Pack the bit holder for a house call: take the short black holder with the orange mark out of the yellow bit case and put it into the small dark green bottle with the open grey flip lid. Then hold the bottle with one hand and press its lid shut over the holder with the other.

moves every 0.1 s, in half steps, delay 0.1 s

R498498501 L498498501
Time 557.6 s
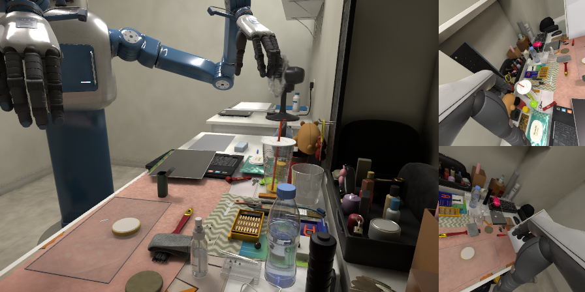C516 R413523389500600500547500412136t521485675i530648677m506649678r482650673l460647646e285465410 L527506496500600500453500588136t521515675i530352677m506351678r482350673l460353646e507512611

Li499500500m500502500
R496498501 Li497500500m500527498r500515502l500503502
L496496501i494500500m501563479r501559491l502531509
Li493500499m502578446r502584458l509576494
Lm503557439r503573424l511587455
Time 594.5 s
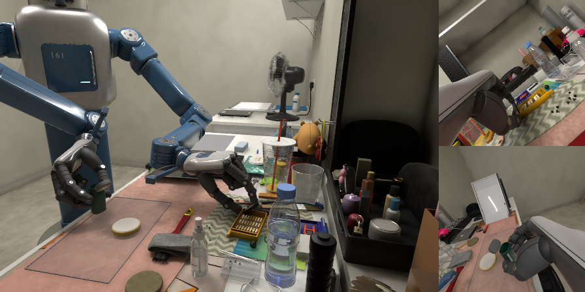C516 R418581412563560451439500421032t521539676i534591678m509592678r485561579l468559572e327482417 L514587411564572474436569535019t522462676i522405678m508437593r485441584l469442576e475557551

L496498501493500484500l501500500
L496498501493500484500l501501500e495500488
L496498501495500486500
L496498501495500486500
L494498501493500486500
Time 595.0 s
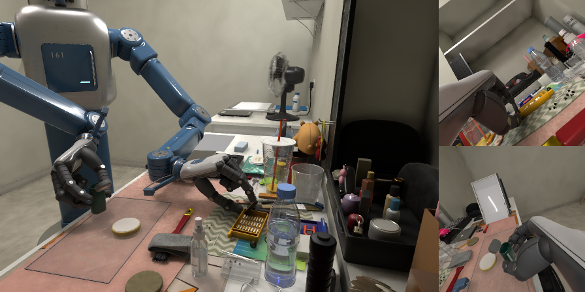C516 R418581412563560451439500421032t521539676i534591678m509592678r485561579l468559572e327482417 L514587412573561470447579531017t522461676i522407678m509438594r485441583l469442576e474558551

Rt503512498 L495498503495500488500t500498500
Lt500498500
Lt500498500
Lt500498500i500503500
hold
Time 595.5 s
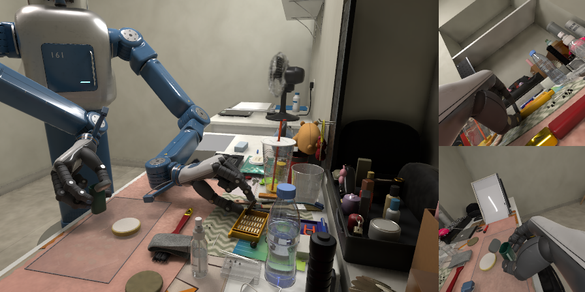C516 R418581412563560451439500421032t523539677i534592678m509592678r485561579l468559572e327482417 L513587412577555468453584528015t522459676i522408677m509438594r485441583l469442576e473559551

Lt500498500
Lt500497499i500504499
L498496501
L496494501501500502500
L494494501503500505500t500499500
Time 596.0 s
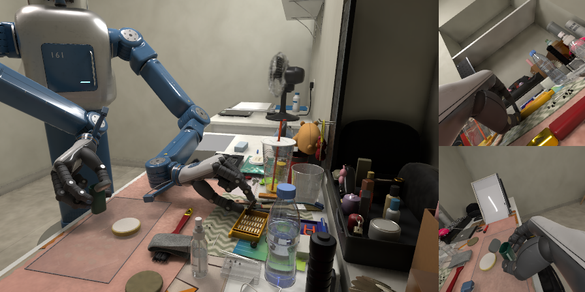C516 R418581412563560451439500421032t523539677i534592678m509592678r485561579l468559572e327482417 L513587412577555468452583528013t522457675i522408678m509438594r485441583l469442576e473559551

L493492503503500507500
Rt501512497 L493492503503500507500
L493492503503500507500
L493494503503500507500
hold
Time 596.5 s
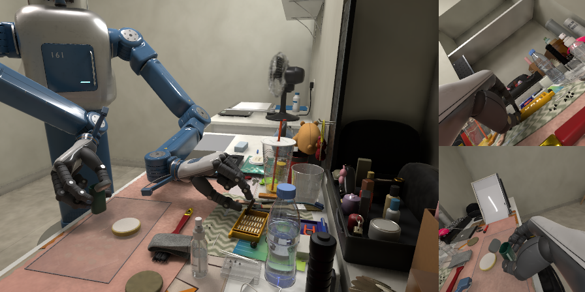C516 R418581412563560451439500421032t523539676i534592678m509592678r485561579l468559572e327482417 L512586412574560470448580530012t522456676i522409677m509438594r485441583l469442576e474559551

hold
hold
L496494501503500505500
L493492503504500509500
L493490503505500512500
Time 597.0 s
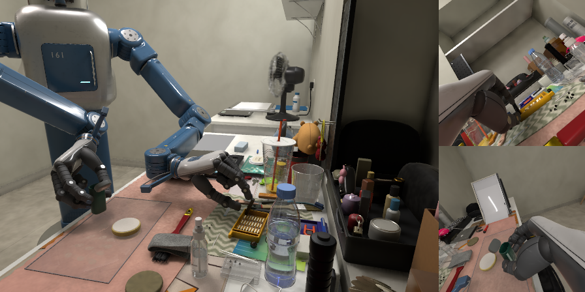C516 R418581412563560451439500421032t522539676i534592678m509592678r485561579l468559572e327482417 L512585412572563471445577531012t522456676i522409677m509438594r485441583l469442576e474559552

L491490504505500514500
L493490503505498514500r501500500
L493492503505500512500
Rt500511497m500496499 L493492503505500512500
L493492504505500514500
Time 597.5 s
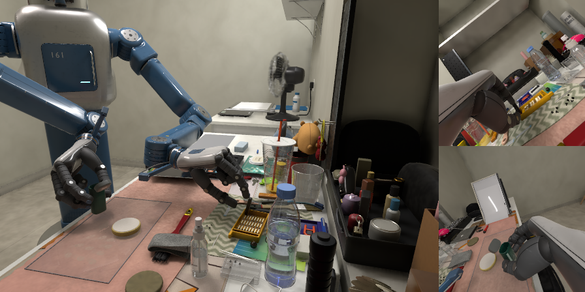C516 R418581412563560451439500421032t522539676i534592678m509592678r485561579l468559572e327482417 L510584413564572474437569535012t522457676i522409677m509438594r486441583l469443576e475558552

L491492502505500514500r499499500
L493492503505500512500
L493492503505500512500
L493492503505500512500
L496490501e505492489
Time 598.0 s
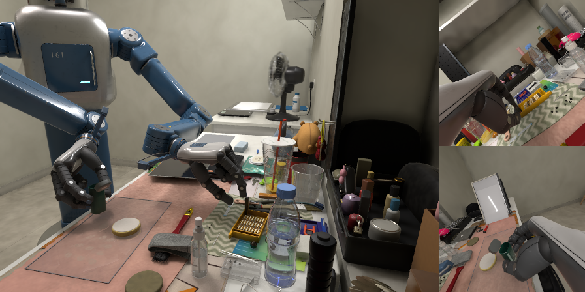C516 R418581412563560451439500421032t521539676i534591678m509592678r485561579l468559572e327482417 L508583414555580478429560538012t522457676i522409677m509438594r486440584l469443576e476557552

L498490500501500504500
L502486500502500509500t500499500i500503500
L506480499505498515500i500502500
L511476496509498525500t499502501i499497501m500501512r501503510l500502509
L514480493511496531500m500501511
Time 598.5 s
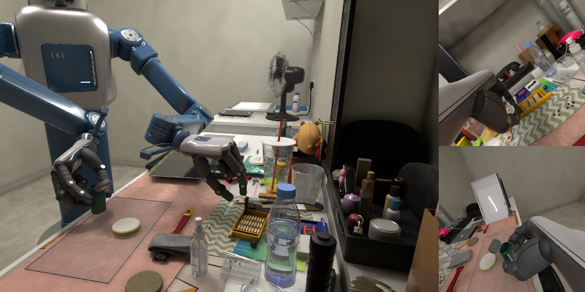C516 R418581412563560451439500421032t521539676i534591678m509592678r485561579l468559572e327482417 L508581414547586481423551539010t522456676i522411677m509438594r486440584l469443576e477555550

L518482492513494534500
L518484492513494534500m499499503r499500503
L518482492513496534500i500501500l501500500
L518484492513496534500l501500500e505464454
L518484492511494533500
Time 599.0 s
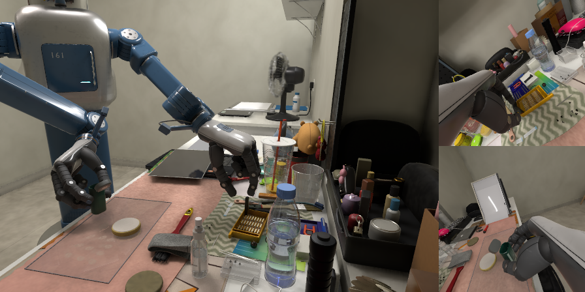C516 R418582412563560451439500421032t521539676i534591678m509592678r485561579l468559572e327482417 L512578412518598494410519540014t521459677i521408678m509438605r486443594l469445584e478549541

L518486494509494531500i500501500
L509498496506498520500
L500510500i501500500
L496516501m499500500
L498516501
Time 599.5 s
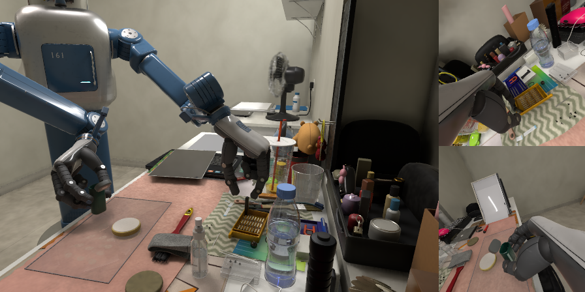C516 R418582412563560451439500421032t521539676i534591678m509592678r485561579l468559572e327482417 L514579411499600501408499538014t521459677i522408678m509438606r486443594l470445585e478543533

L498514501
L498512501
Rt502511498m500495498 L498506501
hold
Lm499500500
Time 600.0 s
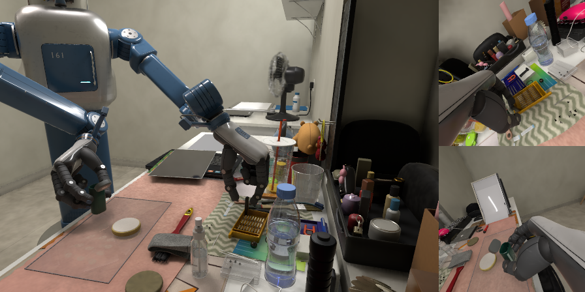C516 R418581412563560451439500421032t521539676i534591678m509592678r485561579l468559572e327482417 L514582411500600500408500538014t521459677i523408678m508438606r486443594l470445585e477545534

hold
Li501500500
L502496500m499500500
L506496501t500498500i501502500
L505498503t500495500i500504500
Li500504500
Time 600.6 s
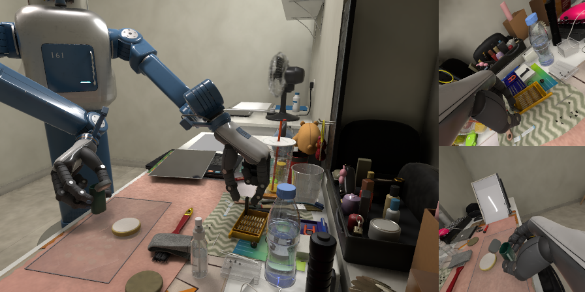C516 R418581412563560451439500421032t522539676i534591678m509592678r485561579l468559572e327482417 L515582411500600500408500538013t521458677i524409678m507438606r486443594l470445585e478545534

Lt500496500i501505500m499500500
Lt500496500i501505500
Lt500496500i501505500
Lt500496500i501505500
Lt500496500i501505500
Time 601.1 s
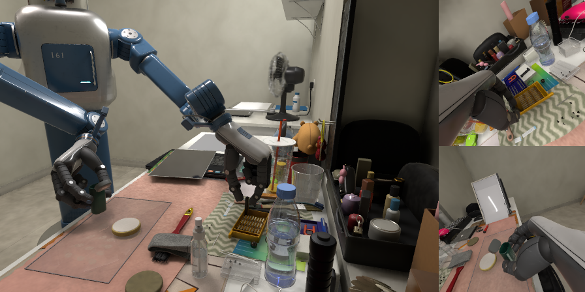C516 R418581412563560451439500421032t522539676i534591678m509592678r485561579l468559572e327482417 L516582411500600500408500538003t521451677i526416679m506438605r486443594l470445585e478545535

Lt500496500i501505500
Lt500496500i500505500
Lt500499500i499502499
Lt500496499i499505498m501500498r500499498l501500499
Lt501493497i500507496m502501495r500500496l501500496
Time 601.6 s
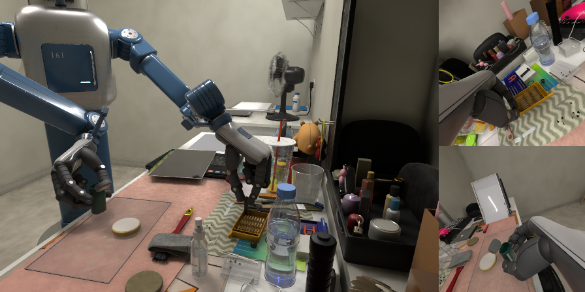C516 R418581412563560451439500421032t522539676i534591678m509592678r485561579l468559572e327482417 L516582411500600500408500538000t521448677i526421679m506438605r486443594l470445585e478545534

Li500507497r500500496
Lt501492498i499508498m501500495r500500496l501499496
Lm501500495r500500496l501499496
L498498501r500499496
Lt502492498m501500496r500499496l500499497
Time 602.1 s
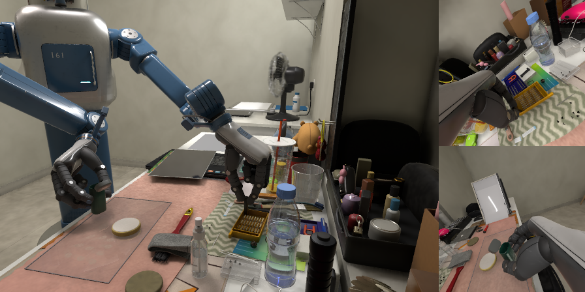C516 R418581412563560451439500421032t522539676i534591678m509592678r485561579l468559572e327482417 L516583411500600500408500538000t520447677i524422678m508439599r486443588l470444579e478545534

Lm501500496r500499496l500499497
L498500501
Lm501500496r500499496l500499497
hold
L498498501m500499497r500499497l500499498
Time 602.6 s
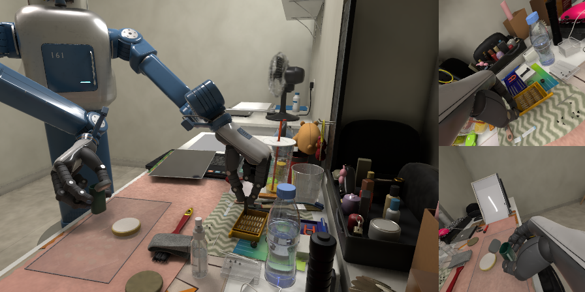C516 R418581412563560451439500421032t522539676i534591678m509592678r485561579l468559572e327482417 L516583411500600500408500538000t520447677i524422679m509439593r486442583l470442575e478545535

L498486501m500498498r499498498l500499498
L498474501
L498464500
L496464499t501492497m500499499r500498499
L496476499
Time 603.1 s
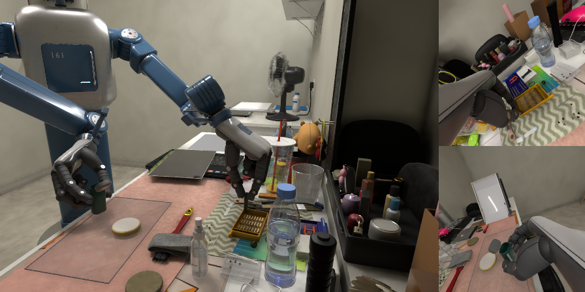C516 R418582412563560451439500421032t522539676i534591678m509592678r485561579l468559572e327482417 L516579411500600500407500538000t520447677i524422679m510436590r486440580l469441572e478544534

hold
L498498501
hold
L498494501
L493484503
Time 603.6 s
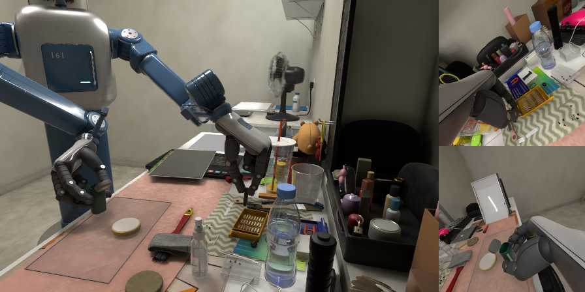C516 R418582412563560451439500421032t522539676i534591678m509592678r485561579l468559572e327482417 L516576411500600500408500538000t519447676i524422679m510436589r486439579l469441572e479543533

L488472505500502500500
L484458508500510500500
L479448509500522500500e520484511
L477442511502530500500
R500496502 L474440512502534500500
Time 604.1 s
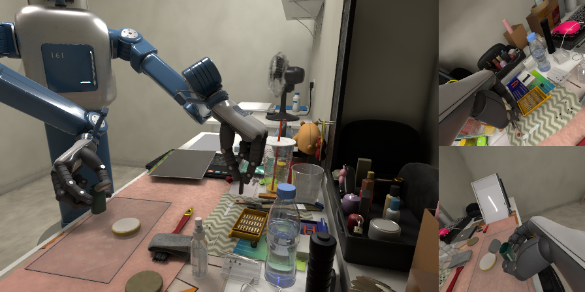C516 R418582412563560451439500421032t522539676i534591678m509592678r485561579l468559572e327482417 L512567413501600500412501548000t519447676i524422679m510436589r486439579l469441572e481542536

R508496510500498500500 L468444515500536502500
R518496519500494498500 L462450520500536502500
R531496532499490498500 L456458522501536502500
R544494541499486498500 L449464523501536502500
R551494545499486498500 L446472526499536504500
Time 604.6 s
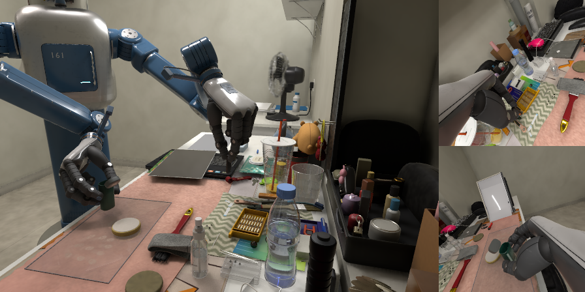C516 R423581417566559455444500417032t522539676i534591678m509592678r485561579l468559572e330482418 L503554418501600500433501574000t519447676i524422679m510436589r486439579l469441572e487539543

R551494545499486496500 L444476528499536504500t501493498i501508497
R551494547499484496500 L444480528501538502500
R551492547499482498500 L442484527501538502500e513494524
R551494547499484498500 L440488527501536502500
R553496547499484496500 L442488527501536502500
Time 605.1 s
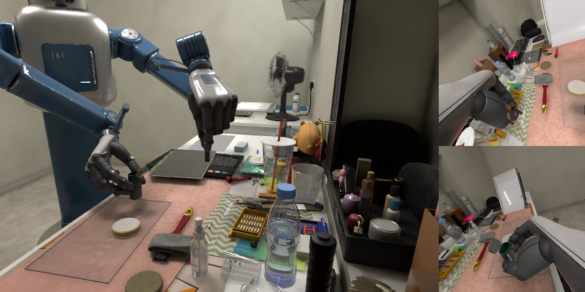C516 R439580429574557464456500410032t522539676i534591678m509592678r485561579l468559572e340483423 L488550425501600500461500592000t519447676i524422678m510436589r486439579l469441572e491539551

R551498547501484496500 L440490527501536504500
R547502544500484498500 L440492527499536504500
R539510536499486498500 L442496529500536502500
R527518525499488496500 L442498529501536502500
R511522513500490498500e512510509 L440502527501536504500
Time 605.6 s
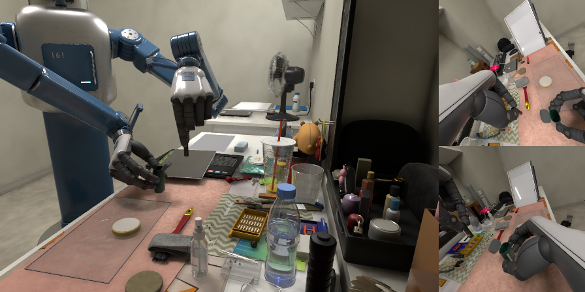C516 R452582441579555474468500405032t522539676i534591678m509592678r485561579l468559572e349485428 L473548433502600500494500600000t519447676i524422678m510436589r486439579l469441572e493540558

R500522502500494498500t503512497i499493498e503508503 L440508527501536502500
R496512499e498510500 L446518526501536502500
R494506501 L451528523501536502500
L463534518501528502500
R498500501 L472534512501518502500
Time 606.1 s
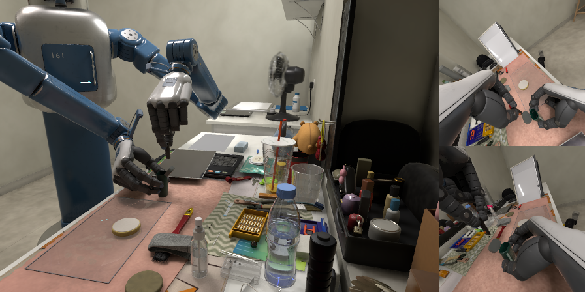C516 R453586442581554477472500404032t523539676i534592678m509592678r485561579l468559572e350488429 L459553440501600500526500596000t519447676i524422678m510436589r486439579l469441572e493542562

L482526508
L486518507
Rt501511497m500496499 L491508504500500502500
hold
hold
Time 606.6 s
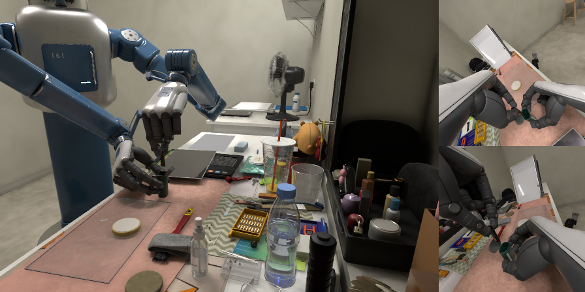C516 R453586442581555477472500404032t523539676i534592678m509592678r485561579l468559572e350488429 L456559441500600500531500595000t519447676i524422678m510436589r486439579l469441572e492544565

L498498501
hold
L495502503500502500500
L493506503500504500500
L491508502500504500500
L491508502500504500500
